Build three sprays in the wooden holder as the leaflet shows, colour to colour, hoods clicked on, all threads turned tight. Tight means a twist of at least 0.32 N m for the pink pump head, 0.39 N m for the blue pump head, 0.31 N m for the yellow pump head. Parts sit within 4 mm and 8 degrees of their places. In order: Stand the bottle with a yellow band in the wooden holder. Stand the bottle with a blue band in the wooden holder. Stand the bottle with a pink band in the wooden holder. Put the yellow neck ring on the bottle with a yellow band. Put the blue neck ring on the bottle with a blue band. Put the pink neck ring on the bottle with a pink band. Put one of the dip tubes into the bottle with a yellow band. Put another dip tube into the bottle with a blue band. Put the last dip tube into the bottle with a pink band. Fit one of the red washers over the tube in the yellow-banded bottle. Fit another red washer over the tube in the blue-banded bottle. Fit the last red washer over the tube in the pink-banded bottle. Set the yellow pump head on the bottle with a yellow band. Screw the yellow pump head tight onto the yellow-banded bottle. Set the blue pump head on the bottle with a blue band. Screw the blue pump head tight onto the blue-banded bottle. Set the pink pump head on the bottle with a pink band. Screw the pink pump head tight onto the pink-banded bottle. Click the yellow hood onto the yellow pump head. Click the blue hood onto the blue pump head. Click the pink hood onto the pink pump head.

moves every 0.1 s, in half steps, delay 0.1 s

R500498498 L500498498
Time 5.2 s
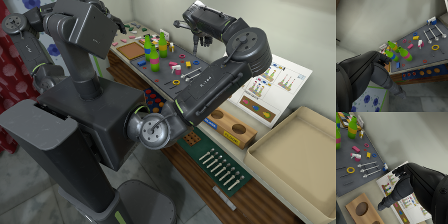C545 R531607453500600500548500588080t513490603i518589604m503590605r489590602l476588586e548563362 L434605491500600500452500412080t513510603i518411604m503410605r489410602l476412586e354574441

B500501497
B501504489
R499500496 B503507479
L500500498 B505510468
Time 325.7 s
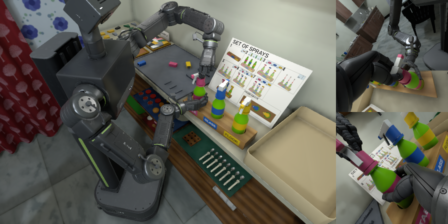C545 R533661440541500591591500459050t513510605i518574607m504572605r490573601l477574592e475663339 L535631439498600502534499594013t525474604i519445606m505454604r491465547l482465543e501591516

hold
hold
hold
R497498496t500524495i499496500m500488498r500495500 L496498499504464499500t481471486i498519493m499504498e482492515
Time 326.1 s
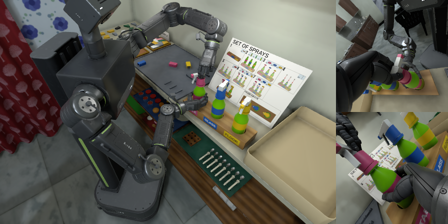C545 R533661440541500591591500459050t513510605i518573607m504572605r490573601l477574592e475663339 L535631439499600501541499591012t525474604i519444606m506454604r491464547l482465543e501591515

Rt500508499i500499500m500496500r500498500 L496498499504428499500t481474488i499517494m500502499
Rt500499500i500501500m500501500r500501500l500501500 L496496501504408497500t482476490i499516495m500502499
R495498497t500499500i500501500m500501500r500502500 L496496501502412498500t485478491i500515495
Rt499499500i500502501m500502500r500502500l500502499 L498496498500440498500t489480492i498516495m499508497
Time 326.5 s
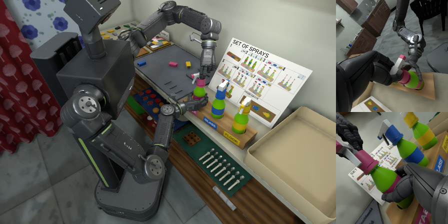C545 R533661440540500592592500460053t513508605i518575607m503574605r490574601l477575592e475662338 L535631439498600503501497600015t513474605i521446606m506447606r491464547l482465543e495590521

Rt500499500i500502501m500502500r500502500l500503499 L497498496500470498500t496482493i498511496m499512495
R497498496500500500500t500494499i500506499m500505500r500505500l500506498 Lt501482494i498507498m499513495
Rt500486499i500509498m500510500r500508500l499509496 L498498498500502500500t505482494e500492498
Rt500483499i500511497m500513500r500514500l499509495 L498498500500526500500t507482494
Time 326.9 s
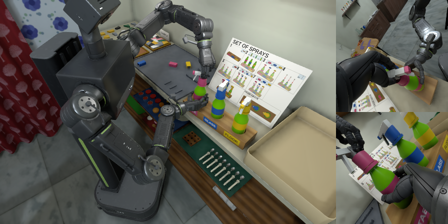C545 R533661439539500592592500461062t513504604i518580607m503578605r490578602l477579590e475662337 L535631438499600502482497598014t503475604i520451605m507446606r491464547l482465543e493590522

Ri500510497l500506497 L498498500500552500500
Ri500505499r500506500l499505497 L498500498500578502500t507482495m498511496
L497500496498592502500t507481495
L497498496498592502500t507481494e553500450
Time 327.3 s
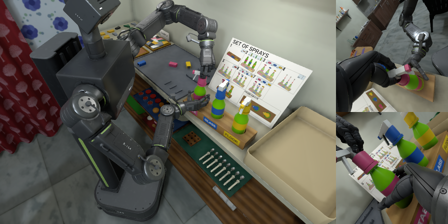C545 R533661440540500592592500460080t513489603i518589604m503589605r490590602l477586587e475662337 L535631439499600503515497599015t506476604i520450605m506447606r491464547l482465543e498590518

L497498496498582502500i499507497
L498498498500554502500
hold
hold
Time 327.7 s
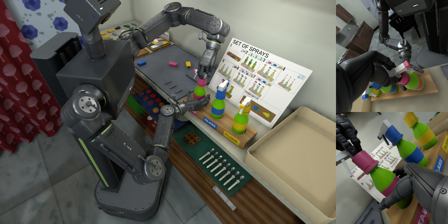C545 R533661439540500592592500460080t513489603i518589604m503589605r490590602l477585587e475662338 L535631439498600502556499583015t510476605i521449605m506447606r491464547l482465543e504590512

Lt505480494
hold
hold
hold
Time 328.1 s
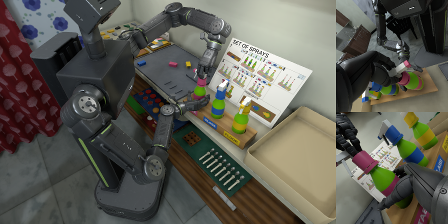C545 R533661440539500592592500461080t513489603i518589604m503589605r490590602l477585587e475662338 L535631439498600503557499582016t511476605i521448605m506447606r491464547l482465543e504590512

hold
hold
Lt504480493i497510497
hold
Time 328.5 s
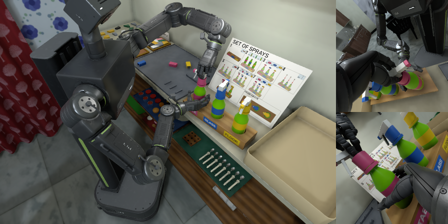C545 R533661439539500592592500461080t513489603i518589604m503589605r490590602l477585587e475662338 L535631439498600503557499582016t512476605i521448605m506448606r491464547l482465543e504590512

hold
hold
hold
hold
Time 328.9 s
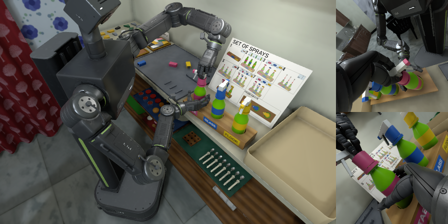C545 R533661439539500592592500461080t513489603i518589604m503589605r490590602l477585587e475662338 L535631439498600503557499582016t513476605i520447606m506448606r491464547l482465543e504590512

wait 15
R489498477 Lt502484495i499509497m499507497
R479498457 L496496499t501494499i500503499m500503499
R470498436 Lt500501500i500499500m500499500
R467498426 Lt500501500
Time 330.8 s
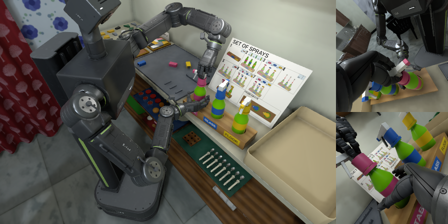C545 R531661435540501592592500460080t513489603i518589604m503589605r490590602l477585587e472662331 L535631439498600503557499582017t513477605i520447606m506448606r491464547l482465543e504590512

R467498430 L498496498t500501500i499498500m500498500
R471496442 L498496498t500502500i500498500m500498500
R471482470e487488468 L498490498t500504500i500495500m500494500r500500501l500500501
R471464496e504488487 L498484498t500509500i500490500m500490500r500500503l500500502e499488496
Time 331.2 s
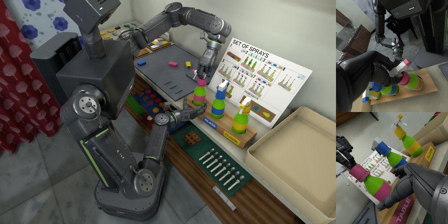C545 R526661423540501592592500460080t513489603i518589604m503589605r490590602l477585587e467660321 L535630439498600503557499582022t513479605i520444606m506445606r491464547l482465543e504590512

R466446515e517490506 L498472500t500512499i500486499m500486499r500501503l500501502e497476494
R461436522 L498462500r500502505l501502504e493462493
R461438522 L498450498r500501503l500501503e488448490
R466448519 L498444498i500498500r500500503e486438486
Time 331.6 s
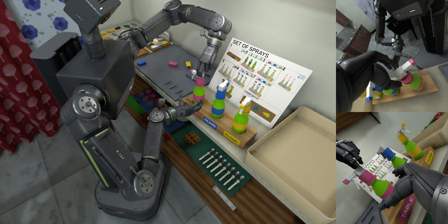C545 R520651426540501592592500460080t513489603i518589604m503589605r490590602l477585587e470659323 L535626439498600503557499582047t513491604i520431605m506431605r492466551l482467546e503584511

R479468511 L498448498r500500503l500500501e484438484
L498454498r500500502l500500501e484444484
R496494501 L498470498r500500502l501500501e488464488
R498498498 Lr500500501l501500501e495482493
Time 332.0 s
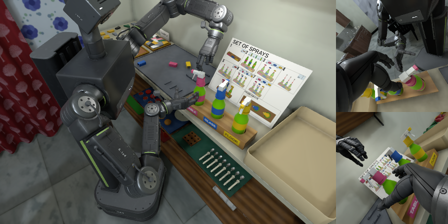C545 R517646428540500592592500460080t513489603i518589604m503589605r490590602l477585587e471659325 L535617439498600503557499582049t513492604i520430605m506430605r492466554l482467548e500574508

hold
Ll500500501
hold
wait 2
B500499501
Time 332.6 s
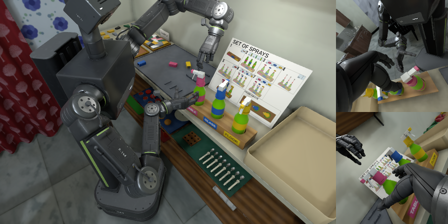C545 R517646428539500592592500461080t513489603i518589604m503589605r490590602l477585587e471659325 L535616439498600503557499582050t513492604i520430605m506430605r492466555l482467549e500574508

B503492511
B508479528
B513467544
B516460554
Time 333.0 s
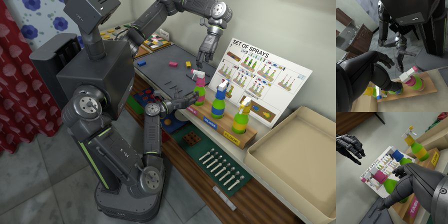C545 R517646428534501594594500466080t513489603i518589604m503589605r490590602l477585587e479659320 L534616440498600502552499586050t513492604i520430605m506430605r492466555l482467549e494574505

Lt500499500 B516459556
B514464549
B510474535
B504488517
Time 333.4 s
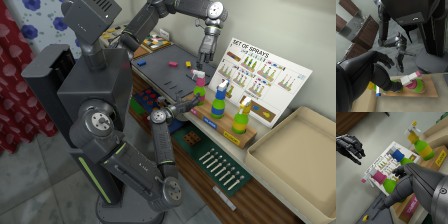C545 R517646423519500598598500481080t513489603i518589604m503589605r490590602l477585587e496659313 L533616438498600503538498592049t513492604i520430605m506430605r492466555l482467549e483574499

hold
hold
hold
hold
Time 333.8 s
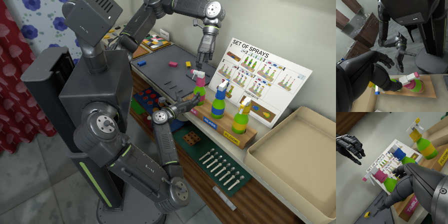C545 R517646425518500598598500482080t513489603i518589604m503589605r490590602l477585587e496659314 L532616440498600502536499593049t513491604i520430605m506430605r492466555l482467549e483574499

hold
hold
hold
hold
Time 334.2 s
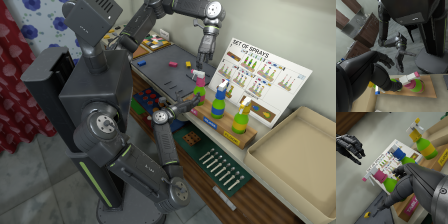C545 R517646424518500598598500482080t513489603i518589604m503589605r490590602l477585587e496659313 L532616439498600502537499593049t513491604i520430605m506430605r492466555l482467549e483574499

hold
hold
hold
hold
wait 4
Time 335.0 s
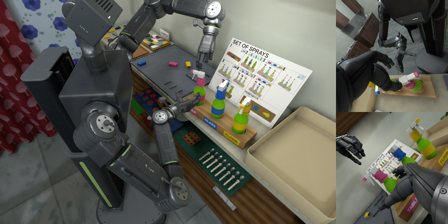C545 R517646424518500598598500482080t513489603i518589604m503589605r490590602l477585587e496659313 L532616439498600502537499593049t513491604i520430605m506430605r492466555l482467549e483574499

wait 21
L487484510500494500500t500503500i500498500m500497500e482488505
L479472523500486500500i500497500e464482513
L469476535500474500500e448502534
L464494544500462500500e441528549
L459514553500456500500
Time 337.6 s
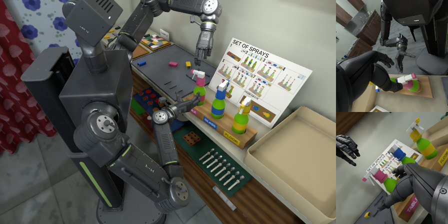C545 R517646424518500598598500482080t513489603i518589604m503589605r490590602l477585587e496659313 L529613443498600502526499596054t513494604i520427605m506427605r492466555l482467549e474574504

L455526561500454500500
L454536570500456500500e416586561
L455544577500456500500
L464550586500456500500
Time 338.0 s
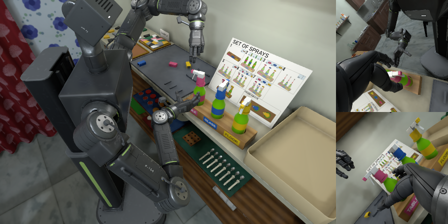C545 R517646424518500598598500482080t513489603i518589604m503589605r490590602l477585587e496659313 L521618455498600501499499600054t513494604i520427605m506427605r492466555l482467549e460588515

L473552591500456500500
L483542573502462500500
L491530550502470500500
L497520535502478500500
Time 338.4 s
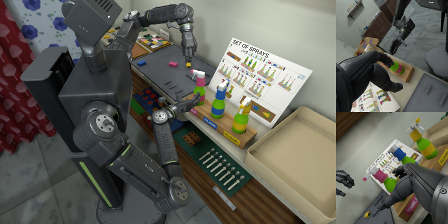C545 R517646424518500598598500482080t513489603i518589604m503589605r490590602l477585587e496659313 L517626470498600499473500596054t513494604i520427605m506427605r492466555l482467549e448604519

L496516531502480500500
Re502500502 L498522541502474500500e470528500
L498530557502464500500e460532500
L502538570502458500500e453530499
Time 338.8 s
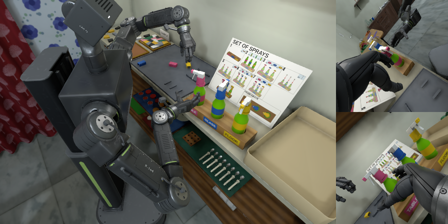C545 R517646424518500598598500482080t513489603i518589604m503589605r490590602l477585587e496659313 L517630477498600500459500591054t513494604i520427605m506427605r492466555l482467549e442610519

L505542576502456500500e455528497
L508546580502454500500e455520497
L510546581502454500500
L513548585502454500500
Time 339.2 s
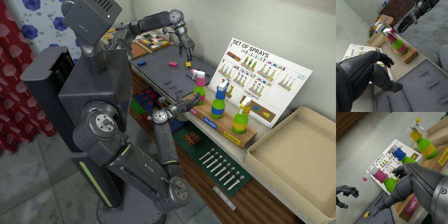C545 R517646424518500598598500482080t513489603i518589604m503589605r490590602l477585587e496659313 L518638491498600499436499577054t513494604i520427605m506427605r492466555l482467549e434614519

L513546585502454498500
L513548585502454498500
L513548585502454498500
L515548585502454500500
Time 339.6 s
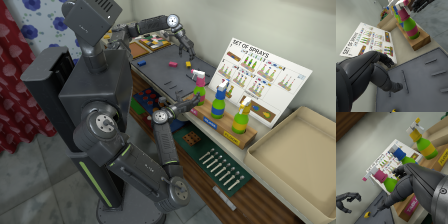C545 R517646424518500598598500482080t513489603i518589604m503589605r490590602l477585587e496659313 L521647506499600499417500556054t513494604i520427605m506427605r492466555l482467549e430616518

L515548587504454499500
L515548587504454497500e502506500
L515548585504454497500
L514546581502454498500
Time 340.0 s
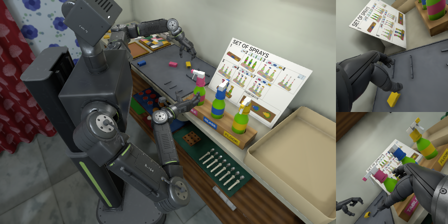C545 R517646424518500598598500482080t513489603i518589604m503589605r490590602l477585587e496659313 L523656522499600499405499530054t513494604i520427605m506427605r492466555l482467549e430616518

L513544577502454498500
L513542571502456498500
L511542563502458500500
L508542551502468500500
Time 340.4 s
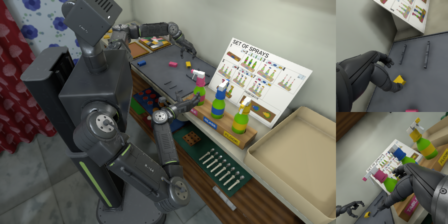C545 R517646424518500598598500482080t513489603i518589604m503589605r490590602l477585587e496659313 L526664536500600499400500503054t513494604i520427605m506427605r492466555l482467549e432615518

L506544542
L504534526
L502518512
L500504502
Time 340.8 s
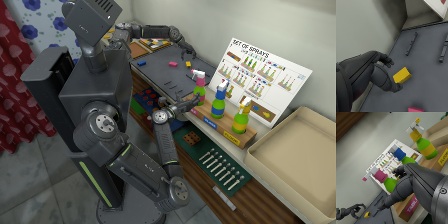C545 R517646424518500598598500482080t513489603i518589604m503589605r490590602l477585587e496659313 L527672543499600499400499492054t513494604i520427605m506427605r492466555l482467549e435613519

hold
L500498498
hold
hold
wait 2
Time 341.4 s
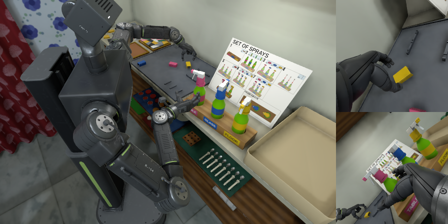C545 R517646424518500598598500482080t513489603i518589604m503589605r490590602l477585587e496659313 L527672543500600500400500492054t513494604i520427605m506427605r492466555l482467549e436613519

L498512500t500496500i500503500m500502500
L498528502t500494500i500505500m500505500
L501538504502500498500t500494500i500505500
L500536502t500495500i500505500m500505500
L498528500t500496500i500505500m500505500
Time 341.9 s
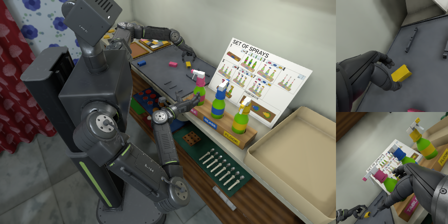C545 R517646424518500598598500482080t513489603i518589604m503589605r490590602l477585587e496659313 L528677544500600500400500492044t513489604i520432605m506432605r492466555l482467549e438613519

L498518498t500496500i500505500m500505500
L498508498500500500500t500496500i500505500m500505500
Lt500496500i500505500m500504500
Li500505500m500504500
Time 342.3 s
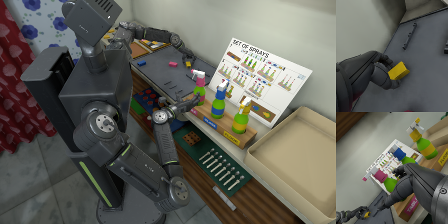C545 R517646424518500598598500482080t513489603i518589604m503589605r490590602l477585587e496659313 L528680544501600500400501492034t513484604i520438605m506438605r492466555l482467549e439612519

Lt500497500i500505500m500504500
Lt500497500i500505500m500504500
Lt500496500i500505500m500504500
Lt500501500i500499500m500504500
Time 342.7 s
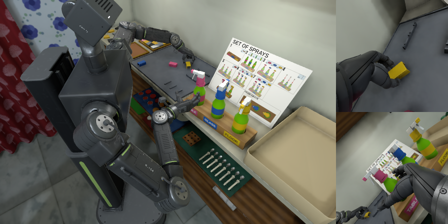C545 R517646424518500598598500482080t513489603i518589604m503589605r490590602l477585587e496659313 L528681544500600500400500492026t513482604i520443605m506442605r492466555l482467549e439612519

Lt500495499i500502499m500502499
L498492498t501485497i499507498m499505498r500500498l500500499
L498486498t502475492i499512496m499509496l500500498
L497472496t502474491i498513496m499511495r500500497l501500498
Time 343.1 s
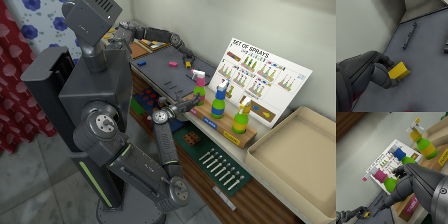C545 R517646424518500598598500482080t513489603i518589604m503589605r490590602l477585587e496659313 L528680544500600500400500492024t513480604i520444605m505443605r492466554l482467549e438612519

L497462496t502474491i498514496m500513495l501499498
L498458498r500500498l501499498
L498462498r500500498
L500472498r500500498l500500498
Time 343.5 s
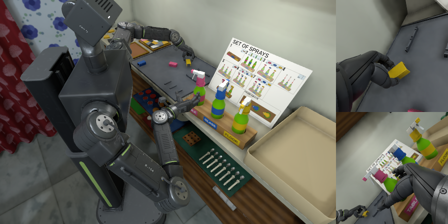C545 R517646424518500598598500482080t513489603i518589604m503589605r490590602l477585587e496659313 L528674544500600500400500492023t513479604i520444605m506444605r492466552l482466546e436613519

hold
Lr500500498l500500498
hold
hold
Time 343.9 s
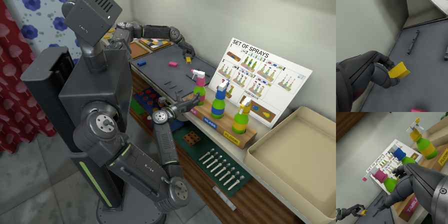C545 R517646424518500598598500482080t513489603i518589604m503589605r490590602l477585587e496659313 L528672544500600500400500492023t513480604i520444605m506444605r492466549l482466544e436613519

Lt503474491r500499498l500499499
hold
hold
hold
hold
Lr499499499
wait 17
L506480483
L515462463500502500500t504474491
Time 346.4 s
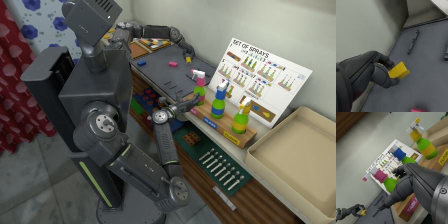C545 R517646424518500598598500482080t513489603i518589604m503589605r490590602l477585587e496659313 L528671543500600500400500492023t513480604i520444605m506444605r491464547l482465543e436613519

L527450437500508500500
L538446416500514500500
L546448398500516500500
L549448392500516500500
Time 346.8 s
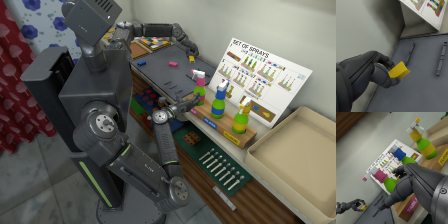C545 R517646424518500598598500482080t513489603i518589604m503589605r490590602l477585587e496659313 L534662530500600500400500499023t514480604i520444605m506444605r491464547l482465543e438611519

L550450387500516500500
L552450387500516500500
L552450387500516500500
L552450387498516500500
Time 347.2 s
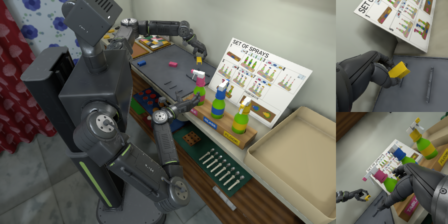C545 R517646424518500598598500482080t513489603i518589604m503589605r490590602l477585587e496659313 L544654511500600501400500508023t514480604i520444605m506444605r491464547l482465543e447607519

L550450387498516500500
L550450387498516498500
L550450387500516498500
L552450385500516498500
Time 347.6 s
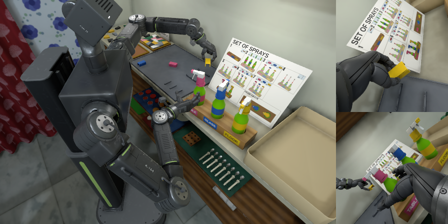C545 R517646424518500598598500482080t513489603i518589604m503589605r490590602l477585587e496659313 L553645491500600500402500518023t514480604i520444605m506444605r491464547l482465543e459603517

L552450387500516500500e583460472
L552450387500516500500e584458465
L550450387500516500500e581456460
L548450386500516498500
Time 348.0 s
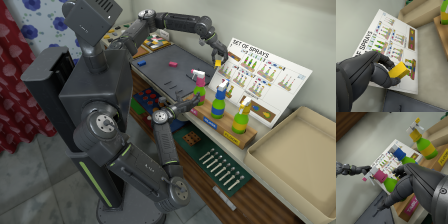C545 R517646424518500598598500482080t513489603i518589604m503589605r490590602l477585587e496659313 L563637471500600501404499528023t514480604i520444605m506444605r491464547l482465543e474595512

L545450384500516498500
L541450383500516498500
L535450382500516500500t501474491m498511496
L531450380498518500500e567466435
